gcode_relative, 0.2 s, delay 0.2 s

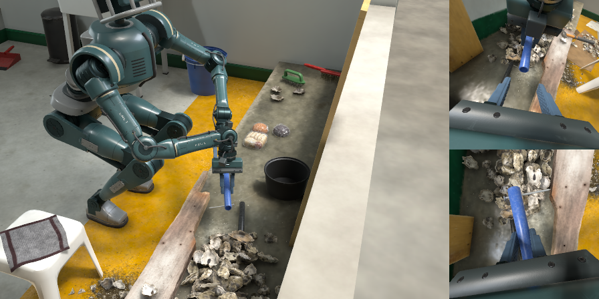R 521 -173 365, 13 -31 -94, -93 -37 -1, 23. L 457 -25 379, 30 -75 -59, -93 -37 0, 55. Camera 943 -1464 1453, -27 79 -55, 94 33 2

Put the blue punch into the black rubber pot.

T1 G91 G1 X0.0 Y0.0 Z0.0 A0.0 B0.0 C0.0 S0.1
T2 G91 G1 X10.4 Y-20.6 Z-3.2 A0.5 B-0.1 C0.0 S54.9
